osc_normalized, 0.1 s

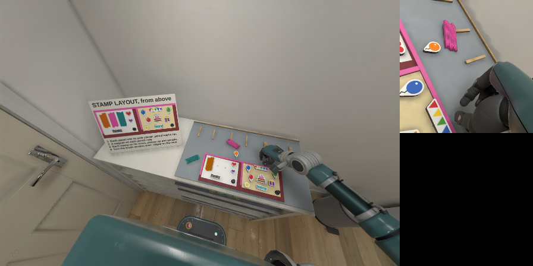R 479 -230 60, 0 0 -100, 83 55 0, 1, tips 15 35 125, 16 58 125, 6 44 74, -10 40 66, -21 39 59. Base. Head 14 54. Camera 123 13 697, 57 15 -81, 24 -97 0

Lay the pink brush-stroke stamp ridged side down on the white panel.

[0.002, -0.001, -0.021, 0.000, 0.000, 0.000, 0.98, 0.000, 0.000, 0.000, 0.000, 0.000, 0.000, 0.000, 0.000, 0.000, 0.000, 0.000, 0.000, 0.000, 0.000, 0.000, 0.000, 0.000, 0.000, 0.000, 0.000]
